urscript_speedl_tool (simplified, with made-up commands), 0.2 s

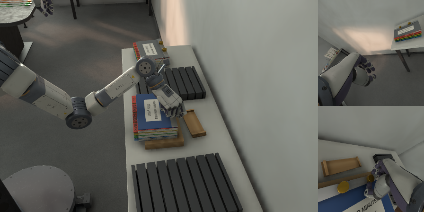R 54 722 777, 2 100 -2, 81 -3 -59, 17, tips 17 24 107, 17 68 107, 7 44 66, -10 41 59, -22 41 52. L -545 535 1319, 12 99 13, -67 17 -73, 10, tips 15 -35 124, 21 -59 126, 4 -60 125, -12 -60 121, -28 -62 109. Base. Camera 818, 0 65 76, 100 0 0

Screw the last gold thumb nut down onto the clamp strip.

right: speedl(in_tool([0.005, 0.005, -0.001, 0.01, 0.04, -1.98]), a=5)
right: rq_move(213)
right: set_thumb([0.000, 0.000, 0.000])
right: set_index([0.000, 0.000, 0.000])
right: set_middle([0.000, 0.004, 0.013])
right: set_ring([0.000, -0.001, 0.017])
right: set_little([-0.001, -0.002, 0.013])
left: speedl(in_tool([0.000, 0.000, 0.000, 0.00, 0.00, 0.00]), a=5)
left: rq_move(228)
left: set_thumb([0.000, 0.000, 0.000])
left: set_index([0.000, 0.000, 0.000])
left: set_middle([0.000, 0.000, 0.000])
left: set_ring([0.000, 0.000, 0.000])
left: set_little([0.000, 0.000, 0.000])
set_base([0.000, 0.000, 0.00])
